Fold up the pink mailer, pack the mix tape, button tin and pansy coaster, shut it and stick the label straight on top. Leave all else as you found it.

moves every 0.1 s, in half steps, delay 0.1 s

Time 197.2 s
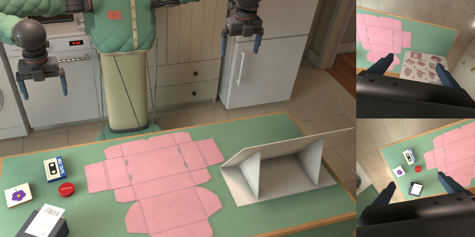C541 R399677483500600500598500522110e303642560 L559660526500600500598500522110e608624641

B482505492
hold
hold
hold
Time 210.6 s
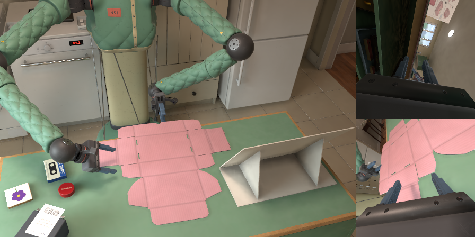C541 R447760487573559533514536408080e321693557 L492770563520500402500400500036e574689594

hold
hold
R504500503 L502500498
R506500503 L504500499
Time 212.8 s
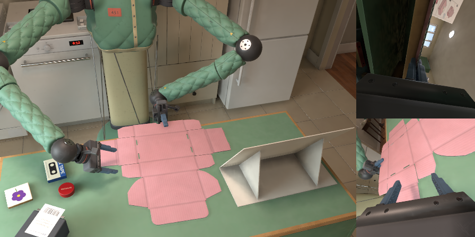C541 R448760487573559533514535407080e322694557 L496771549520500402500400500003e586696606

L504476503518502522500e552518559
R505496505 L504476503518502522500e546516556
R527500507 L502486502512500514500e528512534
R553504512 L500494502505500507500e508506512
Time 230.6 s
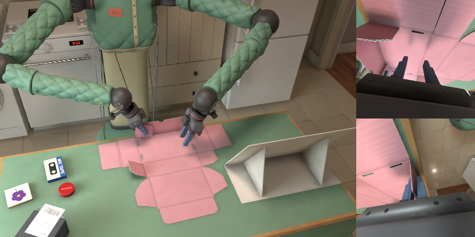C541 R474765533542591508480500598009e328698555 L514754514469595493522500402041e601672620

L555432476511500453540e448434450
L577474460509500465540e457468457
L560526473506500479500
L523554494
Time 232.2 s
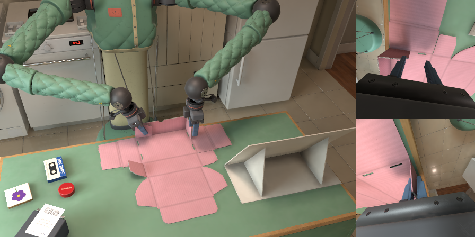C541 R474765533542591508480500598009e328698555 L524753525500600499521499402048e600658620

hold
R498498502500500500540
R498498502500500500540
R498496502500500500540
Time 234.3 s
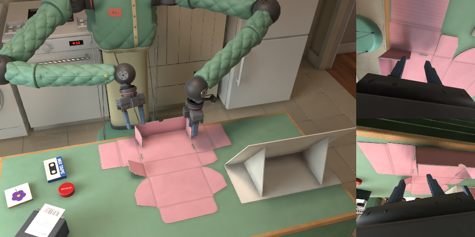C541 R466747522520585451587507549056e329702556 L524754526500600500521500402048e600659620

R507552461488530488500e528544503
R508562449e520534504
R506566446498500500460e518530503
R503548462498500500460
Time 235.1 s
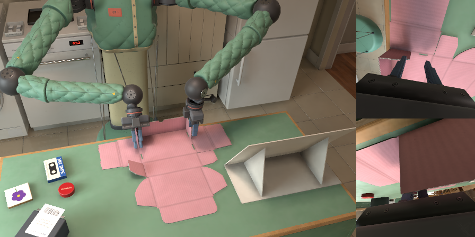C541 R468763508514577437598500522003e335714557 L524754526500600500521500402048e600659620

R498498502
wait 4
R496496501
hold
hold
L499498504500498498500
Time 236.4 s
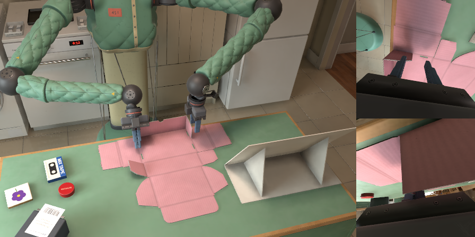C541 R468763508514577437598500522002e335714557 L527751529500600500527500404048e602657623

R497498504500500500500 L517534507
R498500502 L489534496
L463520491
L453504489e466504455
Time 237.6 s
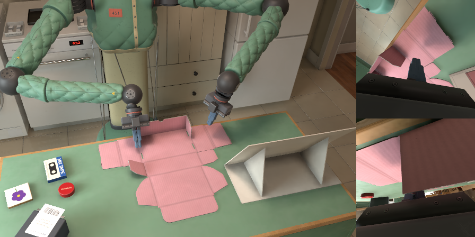C541 R468763508514576437598500522002e334715557 L544750534471596495576520439000e616663643

R492500499504500491500 L581512523523428551500e531548573
R494500499504500491500 L577528523528434556500e522552557
R496500499504500491500 L576540520528438558500
R498500502504500491500 L564544516525444551500
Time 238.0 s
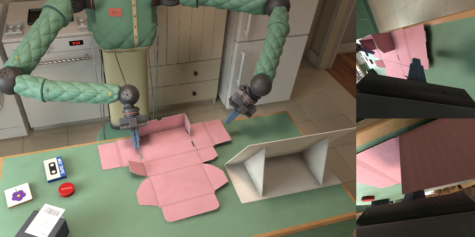C541 R467763508518576438598494521002e332716559 L562754539440579488580559490000e624672663

L534560513519460538500
L498566502512476525500
L459544490e487524459
L436508484
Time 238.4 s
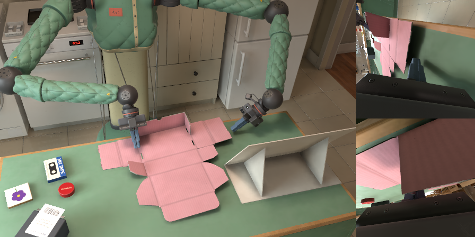C541 R467763508521577439597491521002e330717560 L568767540426564479562577518000e626682669

R498496502500498502500 L440488485
R500496502497498506500 L457480492500500500500
R504496503497500507500 L471464494
R504498503499502508500 L472448495
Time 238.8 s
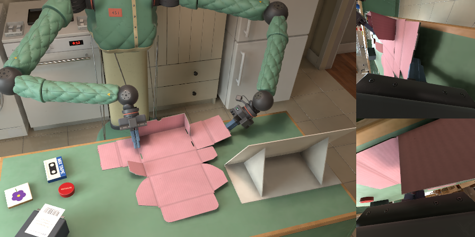C541 R467763508519576439597494523002e331716559 L557765537426564479562577518000e624682665

R502498502499502508500 L469440494e495484483
R499498504499502508500 L465444493500500498520e494482478
L467458494501500494500e491478470
R498498502500500502500 L469472492502500490540e490482468
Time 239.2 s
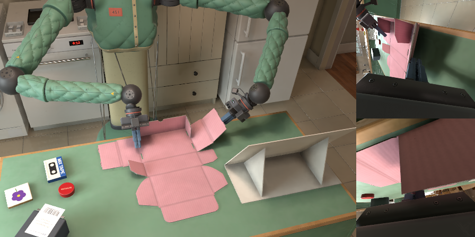C541 R468763508515577437598499522002e334715558 L551754535427565479563576518014e624678664

L465482491501500494530e488494465
L461490493500500500534e488504465
L459496492499500506500e487512463
L453498489499500508509
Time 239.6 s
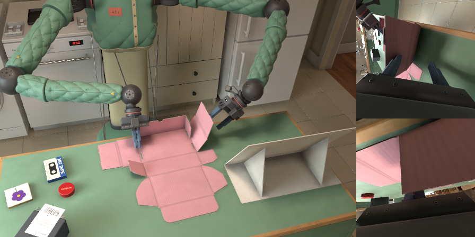C541 R468763508515577437597500522002e334715558 L544751533429567479564574519075e623675660

L444498485496500509500
L438500484497500507496
L434502483500500500500e478506445
L432504485501500494486e473490436
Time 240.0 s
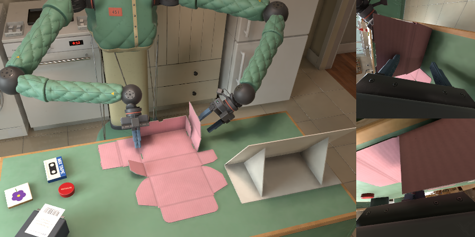C541 R468763508515576437598500522002e334715558 L532751530425562478560578518079e621678655

L443500487502500488500e473480438
L453498489505500483491e474476442
L463500493506502479500e472468444
L474506497506502477497
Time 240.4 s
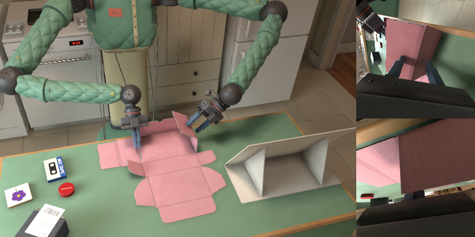C541 R467763508515577438597499523002e334715558 L521752527431570480567572520056e617673645

L482512499508500471500
L490514500511500465494
L496518501511500461500e454442432
L498524502511500461500
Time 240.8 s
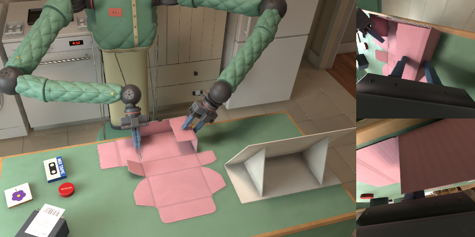C541 R468763508516576437597499523002e334715558 L519755526448584485581555523047e612662636

L500528502511500461497e453474436
L502530502512500459494e453490436
L502534502511500461500e453502436
L504538503511500463497e455514439
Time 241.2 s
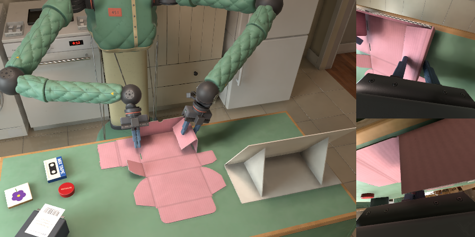C541 R468763508515576437597499522002e334715558 L519760526473596492592528526041e603653625

L506542503508500469500e457516445
L504538503507498475497e466522455
L503522505503498482500
L503512505501500492464
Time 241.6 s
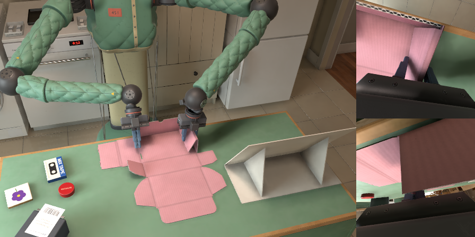C541 R468763508515577437598500522002e334715557 L520768526493600498596508528036e596654616

L509504506
L511502506500500498500
L511502506501500496500
L507500505503500496500
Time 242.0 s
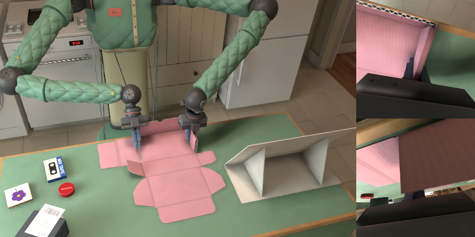C541 R467763508515577438597500522003e334715558 L522768527496600498596504527011e596654615

L505496505503500496500
L505494505503498496500
L502494502500498498500
hold
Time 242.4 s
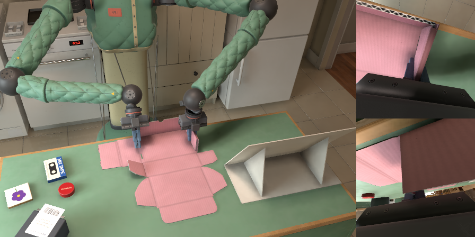C541 R468763508514577437598500521002e335715557 L524768527500600500596500528009e595653615

L500494502500500500500
hold
L498496502500500500505
L498506502
L498514502
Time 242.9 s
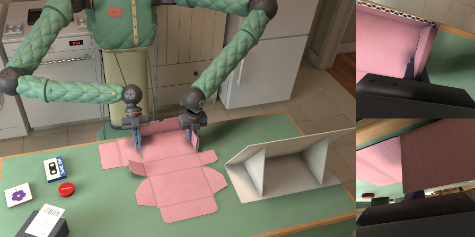C541 R468763508514577437598500521002e335715557 L524768528501600500596500528009e595653615

L500518502
L500524502e494538487
L500524502500500500505e494538487
L500520502e494526489
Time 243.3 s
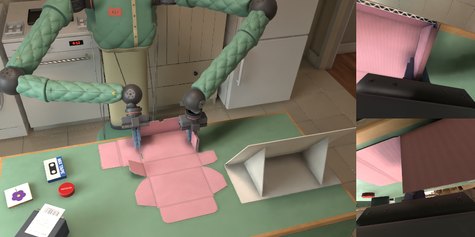C541 R468763508514576436598500521002e335715557 L524769527501600499596500527010e595655614

L500504502e496522491
L499496504e501528496
L499494504
hold
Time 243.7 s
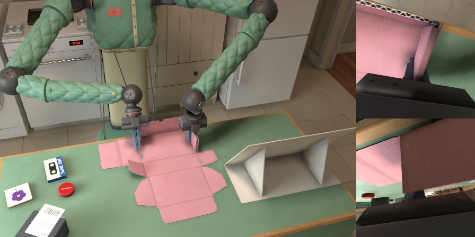C541 R468763508514577438598500522002e335715557 L524770527500600499596500527009e596658615

hold
R498496502498500500528 L497494504502500500490
hold
L500496502
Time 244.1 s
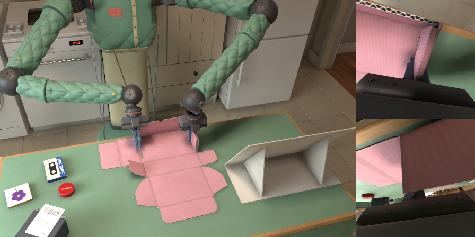C541 R468763508514577438598500521008e335715557 L524770527500600500596500528009e597658616

hold
R496478520
R495444548e499480494
R489422561505498495470e484472497
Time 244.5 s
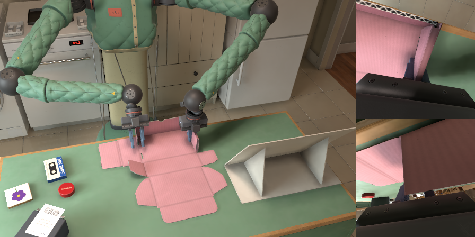C541 R468762509514577437598500521030e335715557 L524770527500600500596500527009e597658616

R476426552514496488500e462476507
R450448525530490479500e424486526
R424468494547484466500e385494550
R404486470557482456500e369500567
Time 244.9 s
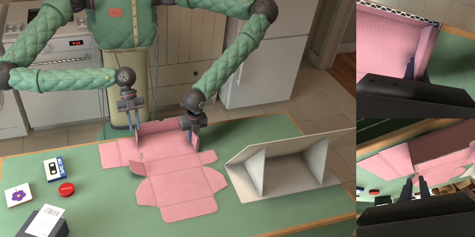C541 R463748519522581446596490525007e325709559 L524770528500600500596500528009e597658615

R400502459555482455500 L496496501497500504500
R403514451551480457500 L500496502497500507500
R406528448544480462500 L502498502496500509500
R407538446539480465500 L502496500498500510500
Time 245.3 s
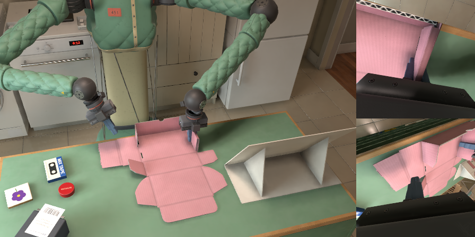C541 R443748512553584485584452526000e300709573 L524770528498600499596502528009e598659617

R412546449537480468500 L502496502498500510500
R427552456532482471500 L502498502498500510500
R460566472522488480500
R503566494512492490500
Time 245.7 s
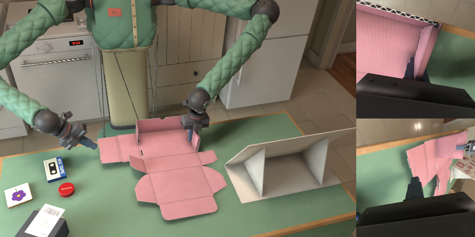C541 R425758500571569515566428520000e295718581 L524769527491600497596509527009e601661620

R544538512505496497500e545530480
R563506520e544514474
R556486519 L501496504500500498500
R538478515 L499496504501500494500
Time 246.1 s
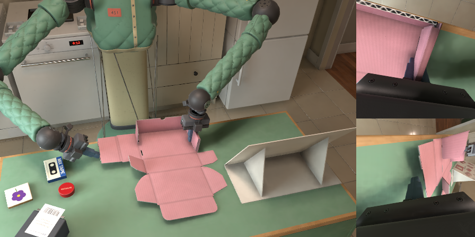C541 R430767501574564521561423518000e300724579 L524770527491600497596509527009e601661620

R528460511 L498496502501500492500
R529446509 L496496499501500492500
R533442510 L496496501501500492500
R534446513500500502520 L498496502501500494500
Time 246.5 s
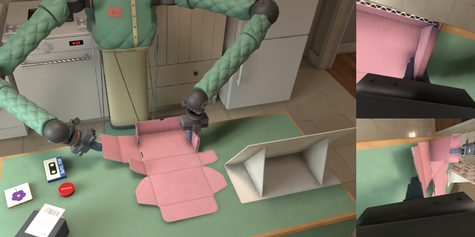C541 R437760503574564521562423518000e303723577 L524770528497600499596503528009e598660617

R532458512499500506500e528480473 L498496502501500496500
R530474512497500507540
R534484513499500504538
R536492513500500498540
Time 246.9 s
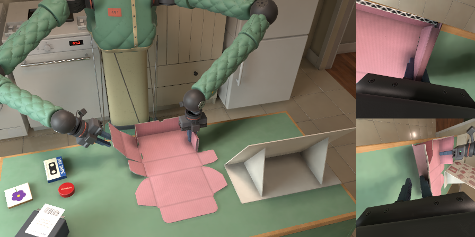C541 R444752505571567520564426519034e305718573 L524770528500600500596500528009e597659616

R544496514501500494525
R548498515501500492509
R556500519501500492500
R561500520501500494496
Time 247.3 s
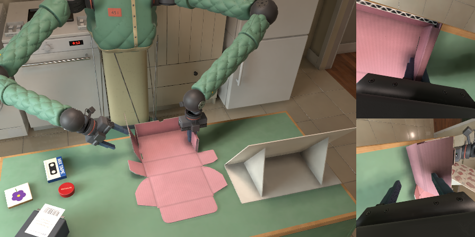C541 R453751507574564521562424518080e310721571 L524770527500600500596500528009e597659616

R563502520500500500500e552510475
R561502520499500506486e553496469
R552500518495500513500
R542502516495500517491
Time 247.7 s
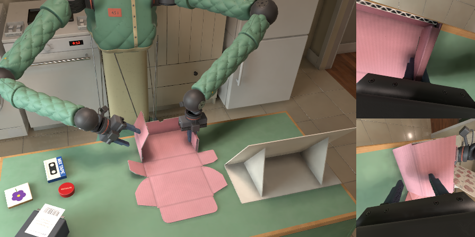C541 R466752511574564521561423517065e318722567 L524770528501600500596500528009e597659616

R530502512494500521500
R521508510493500525497
R513512508490500531500
R505516505489500535494
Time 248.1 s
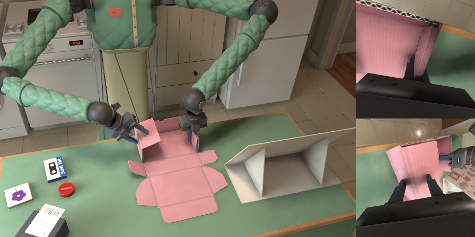C541 R473753513564575518572433520053e325717562 L524770528501600500596499528009e597659616

R503522505489500537500
R502528502489500537497
R502532502489500537500e558468472
R500540502491500539495
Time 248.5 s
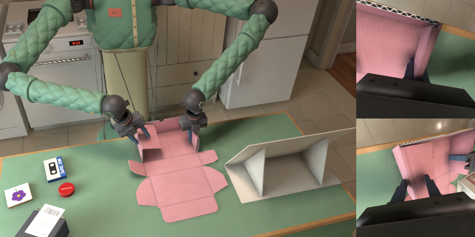C541 R473756513542590512586456525046e333708556 L524770528501600500596499528009e597659616

R497554504491500539500
R496566501491500539496
R496550499490500531500
R493534503494500523496 L496494501
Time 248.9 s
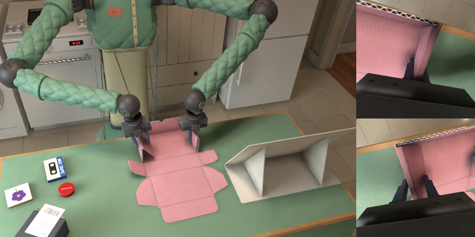C541 R473764512518598505594482527040e343702551 L524770528500600500596500528009e597659616

R493522505495500515500
R493512503497500507490
R487506502499500504490
R486502499500500502490
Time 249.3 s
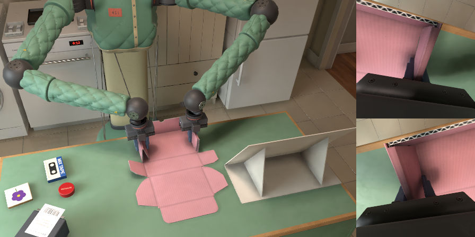C541 R472769512505600501596494528031e348700550 L524770528501600500596500528009e597659616

R482500499500500502490
R482498497499500504490
R484496497499500508490
R490496500498500510490
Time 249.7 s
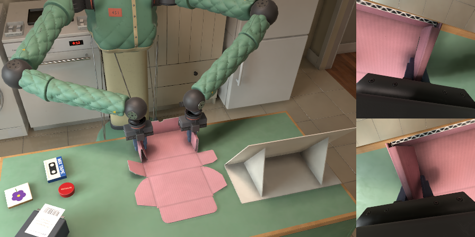C541 R470768512505600501596495528024e347700550 L523770527500600500596500528009e597659615

R492496500499500508490e517492495
R494496501499500504491
R494496501500500502492
R496498501498500502495
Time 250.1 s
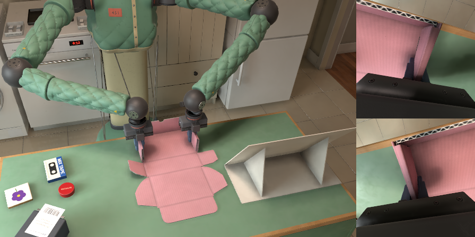C541 R469768512501600500596499528010e348698549 L524770528500600500596500528009e597659616

R498498502498500502495
hold
R498500502500500500497
R498508502
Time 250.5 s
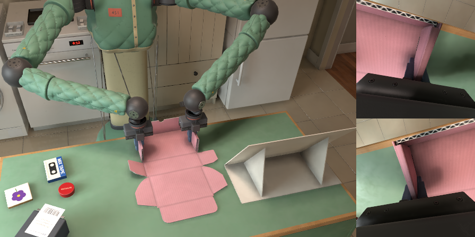C541 R469768512500600500596500528009e348698549 L524770528500600500596500528009e597659616

R498518502
R498524502500500500505
R498528502
R498526502500500500505
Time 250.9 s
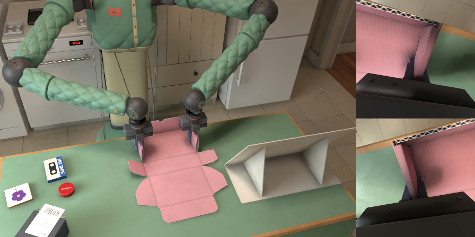C541 R469769512500600500596500528010e348698549 L524769528501600500596499528009e597659615

R498520502
R498504502
R497496504
R497494504
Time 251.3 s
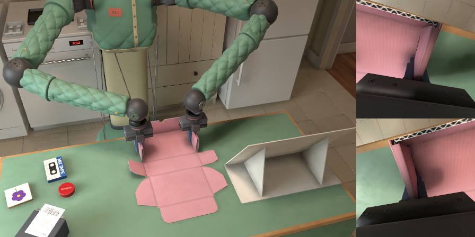C541 R469770511500600500596500528009e348699549 L524770527500600500596500528009e597659616

hold
hold
R497486504500500500515 L497486504500500500515
R498474502 L498476502
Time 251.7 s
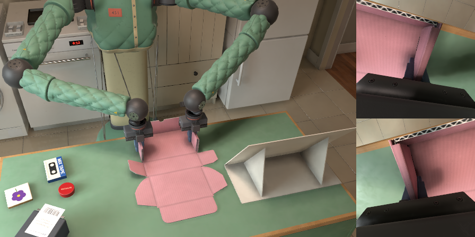C541 R469770512500600500596500527009e348699549 L524770528500600500596500527009e597659616

R498446502 L498446502e494480497
R498420502 L498418502e497466504
R498404502 L498404502e497462506
R495414503e507464493 L499416504
